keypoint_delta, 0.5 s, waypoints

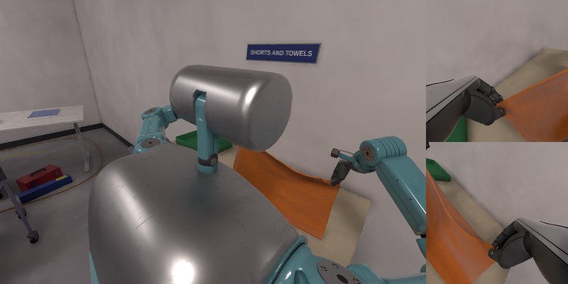R 428 401 542, -18 98 11, 49 0 87, 0, tips 18 42 122, 19 59 125, 3 56 124. L 136 370 849, 13 98 -16, -76 0 -65, 0, tips 16 -42 123, 25 -54 125, 5 -51 124. Base. Camera 1438, 1 42 91, 100 -2 0

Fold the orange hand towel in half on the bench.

R496495495499499501499499501t500520490i501481492m501493496 L495494496501499500501499500t502475488i495518492m500506497 B500500500
